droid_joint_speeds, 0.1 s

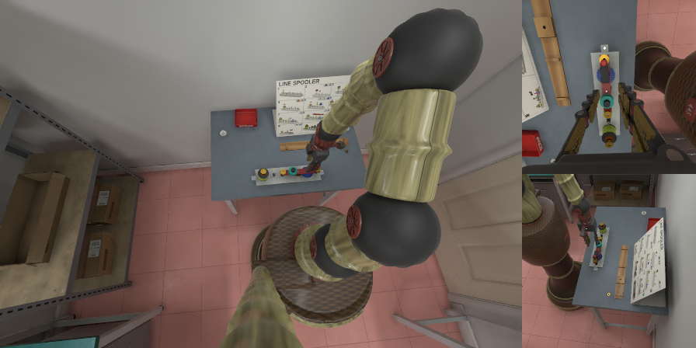R joints 9 7 42 115 1 15 -102, 408 -55 164, 0 0 -100, -100 -4 0, 38. Torso joints 364. Camera 32 189 1029, 36 -2 -93, -4 -100 0

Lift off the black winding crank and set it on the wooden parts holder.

[0.09, 0.09, 0.01, -0.09, 0.00, -0.01, -0.09, 0.71, 0.000]
